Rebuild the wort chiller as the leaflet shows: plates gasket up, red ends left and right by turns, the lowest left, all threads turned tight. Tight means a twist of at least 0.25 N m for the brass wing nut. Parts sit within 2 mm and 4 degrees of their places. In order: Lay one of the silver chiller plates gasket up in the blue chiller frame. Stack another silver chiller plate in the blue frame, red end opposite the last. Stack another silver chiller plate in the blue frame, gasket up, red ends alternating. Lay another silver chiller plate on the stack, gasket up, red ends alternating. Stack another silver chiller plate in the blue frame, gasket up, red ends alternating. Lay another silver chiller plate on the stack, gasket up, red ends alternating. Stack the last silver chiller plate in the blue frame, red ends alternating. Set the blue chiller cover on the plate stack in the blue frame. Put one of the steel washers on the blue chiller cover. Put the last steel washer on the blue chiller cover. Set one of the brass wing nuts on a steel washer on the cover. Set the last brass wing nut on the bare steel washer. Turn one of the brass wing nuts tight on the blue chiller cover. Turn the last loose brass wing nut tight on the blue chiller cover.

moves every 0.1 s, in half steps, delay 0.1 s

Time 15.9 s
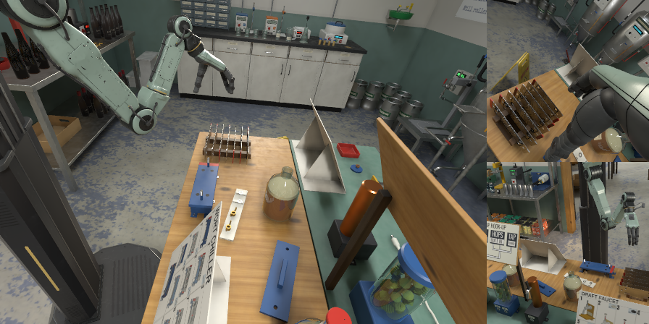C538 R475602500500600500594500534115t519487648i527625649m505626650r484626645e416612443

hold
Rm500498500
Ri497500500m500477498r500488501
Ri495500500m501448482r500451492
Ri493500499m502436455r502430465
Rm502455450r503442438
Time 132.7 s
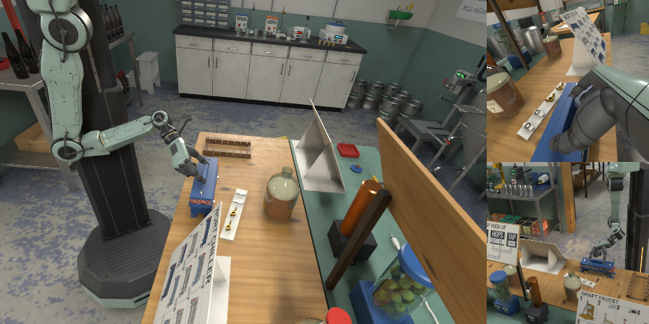C538 R474662436573568499499499400057t519504649i519606650m508554576r487552568e350645439

R500502500t501530499i503467497
Rt500518500i501486501m500500502r500499500
Rt501504502i501500502m500499506r500498503
Rt501492501i501511501m500498509r500499506
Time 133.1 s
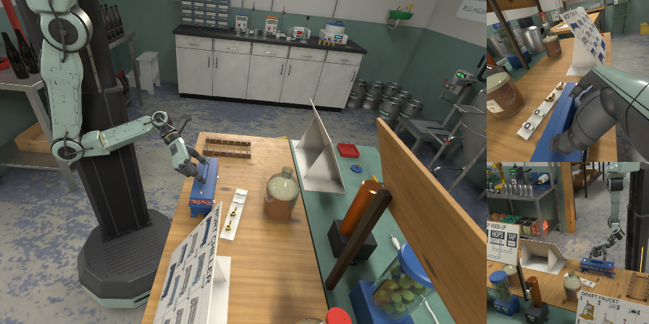C538 R474662436573568499499499400058t519503649i519608651m508553578r487551568e350645438

Rt501490500i501516498m500499510r500499506
Rt500485497m500500507r500499507
Ri500507498m500501504r500499506
Rr500499505
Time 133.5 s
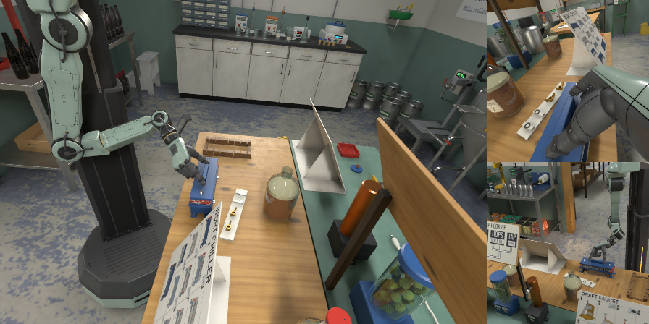C538 R474662436573568499499499400076t520491649i520619650m508552588r487550576e350645439

Rm500500501
Rr500499501
hold
R500498500t500507501i500498500
R500490500t500509501i500495501
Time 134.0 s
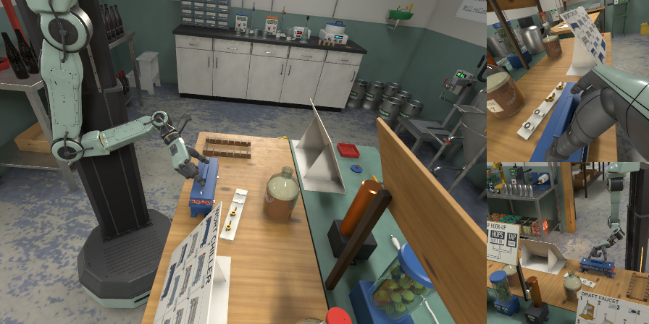C538 R474662436573568499499499400080t520489648i520624649m508552589r487548580e350645439

R500482500t500509501i500494501
R503472501t500509500i500496500
R508468502499500503500t500509500i500496499
R515472502500498504500t500510500i500497498
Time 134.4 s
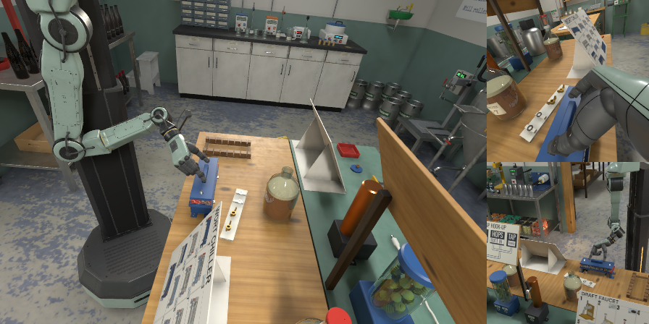C538 R475657436573569499500499400061t520502649i520612652m508552589r487548580e353645439

R524480501500496504500t500509499
R530490503500496504500t500510494i500496499
R533494503501494506500t501511487i500493500
R532498502501492509500t501510484i499490496
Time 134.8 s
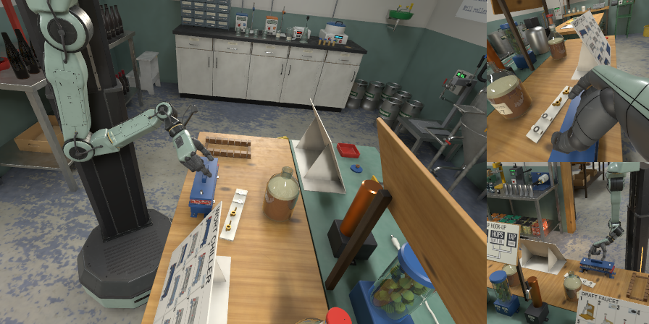C538 R481654436570571502503500400044t520516642i520606650m508552589r487548580e360647443

R530500503499490510500t501506487i500490489
R529502501496488509500t501506493i501491485
R528506499496486509500t501508497i502492485
R527508497497484511500t501510498i502491491
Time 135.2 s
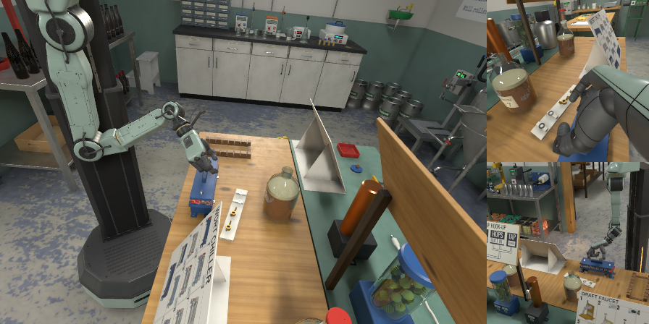C538 R487655437565576506511499401030t522524630i521593636m508552589r487548580e365648445

R527508497496482512500t501508499i502491496
R527510497496482512500t500504500i501490500
R525512499496480512500i501495500
R525512499493478511500t500499500i501495500
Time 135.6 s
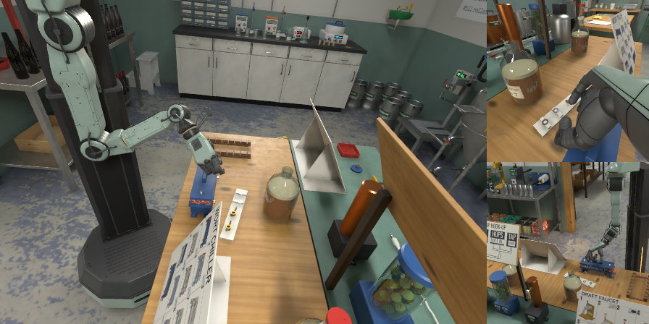C538 R492657437556582513525498403015t522533629i523581631m508552589r487548580e371648447

R524514497491478512500t500500499i500497500
R521516496492476514500t500502500i500497500
R521518496494474513500t500504500
R523520495491474512500t500502500i500497499m500500499r500500499
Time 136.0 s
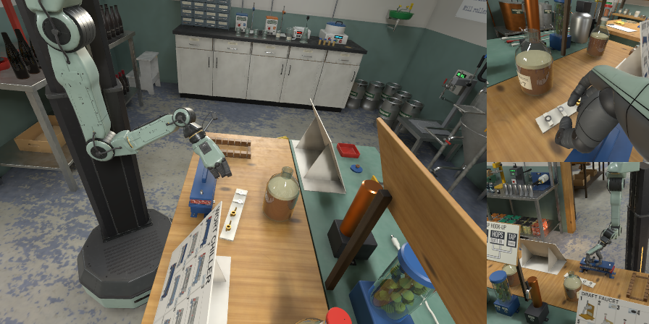C538 R498662436542589518545496411011t522534629i523577631m508552589r487548580e377648448

R523520495491474512500i500499500m499500500r499500500
R521522496491472512500i500499500r499500500
R521520496489470512500t500501500i500501500m500500501r500500501
R520522497489470512500i500501500
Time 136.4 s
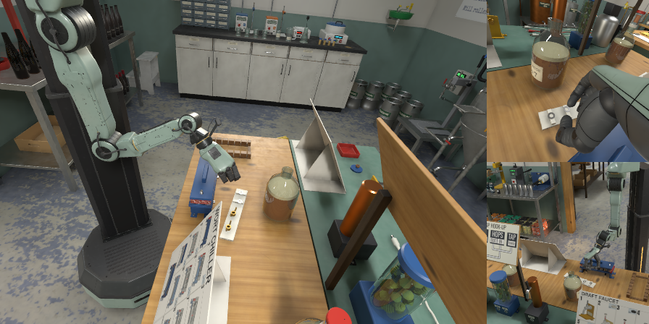C538 R502667435529594518564495423010t522535628i524576630m507552589r486548580e383648447

R521524499490470514500
R522524498489470512500
R520522497489468509500
R518522498489468509500
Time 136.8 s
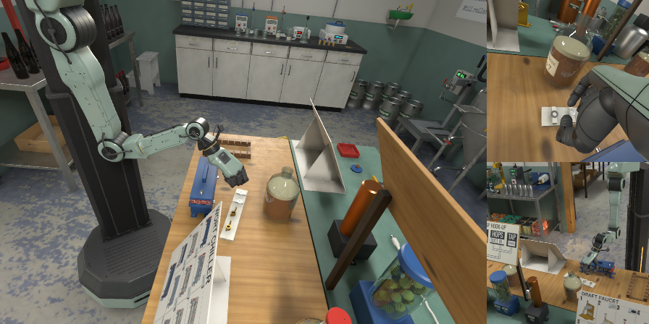C538 R506672435516598515581496442009t522536629i524577630m508552590r486548580e389647446

R518524498487470510500
R519524500487470510500
R519522500486470508500
R519520500486470508500
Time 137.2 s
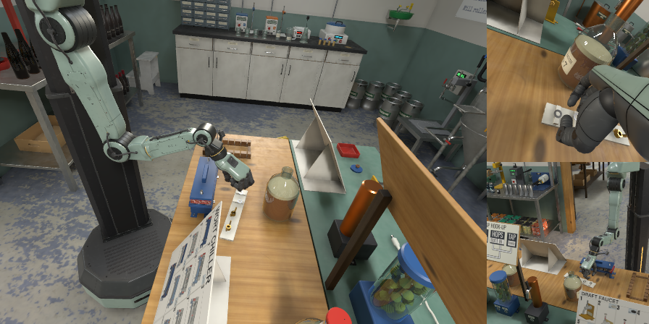C538 R510678434505600508593498463009t522536629i524577630m508552590r486548580e395646445

R514520500488474507500
R510514501490480504500
R506508501494488501500
R503504501497494502500
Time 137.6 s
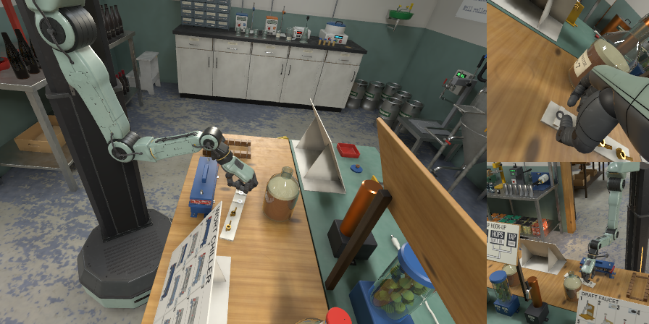C538 R512681434500600500598500478009t522536629i524577630m508552590r486548580e399645445

hold
hold
hold
R500504500
R500508500
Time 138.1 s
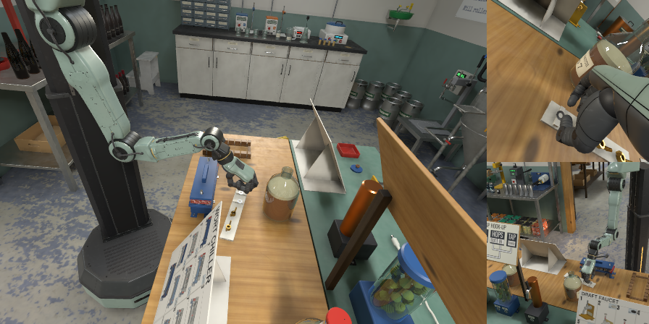C538 R512681434500600500598500479009t522536629i524577630m508552590r486548580e399645445

R500516500
R502520499
R500520500
R500518500
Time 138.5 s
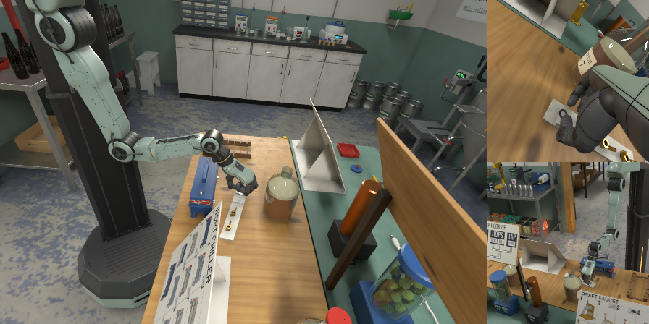C538 R513685434499600500598501479009t522536629i524577630m508552590r486548580e399645445

R500514500
R500508500
hold
hold
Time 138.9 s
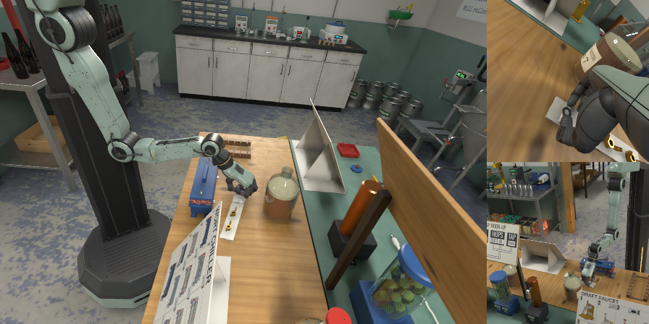C538 R513688434500600500598500479009t522536629i524577630m508552590r486548580e398645445

Rt500501500i500499500
Rt500504500i500495500
Rt500504500
Ri501495500
Rt500502500i501495500
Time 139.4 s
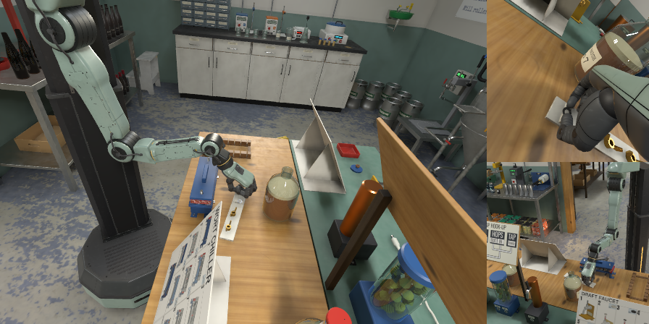C538 R513688434500600500598500479004t522539629i524573630m508552590r486548580e398646445

Rt500498499i500499499m500500499r500500499
Rt500501498i500497498m500500497r500500497
Ri500498498m500499496r500500496
Rt500503499m500500496r500500496
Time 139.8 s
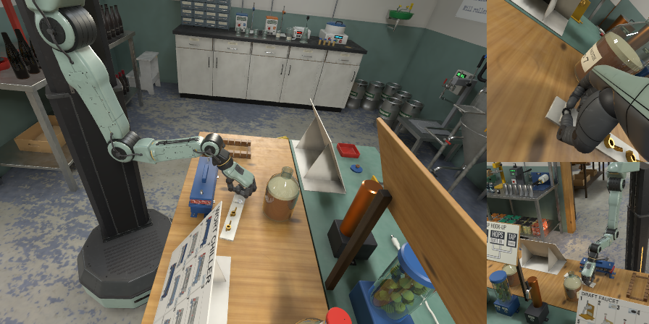C538 R513688434500600500598500479005t522538628i524571630m508552588r486548578e398646445

Rt500502500i500499500m500500496r500500496
Rm500500497r500501497
Ri500498500m500500497
Rt500502499
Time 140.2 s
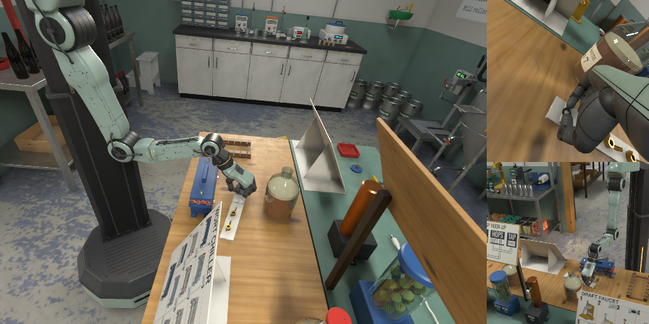C538 R513688434500600500598500479004t522538628i524571630m508552583r486549573e398646445

hold
R500498500
R500494500
R500490500
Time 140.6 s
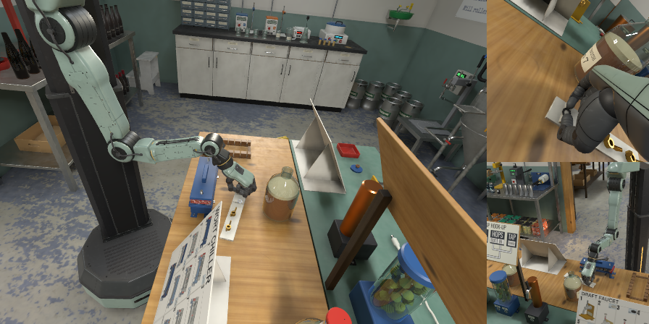C538 R513687434500600500598500479004t522538628i524571631m508552582r486549573e398646445

R498484501
R489470509502496499500
R478458518503490501500
R466444528501488502500
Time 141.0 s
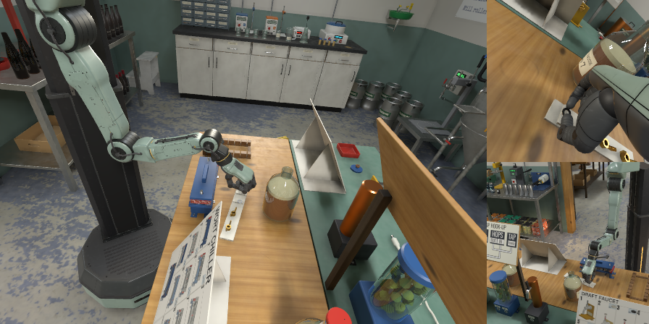C538 R510681436500600501598500483004t522538628i524571631m508552582r486549573e397646445

R453434539502486503500
R445432548502488503500t501503499i501497498
R440438551499490503500r500501499
R431450555498492501500t501504499i501496498m500501499r500501498
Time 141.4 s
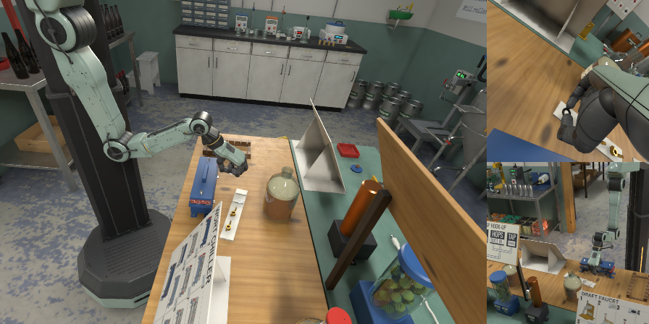C538 R500668445499600501600501491004t522538628i524571631m508552582r486549573e393647446

R423464555500494500500m500501498r500501498
R421482551500494500500m500501497r500500498
R423496546500494500500r500500498
R440504533501494502500
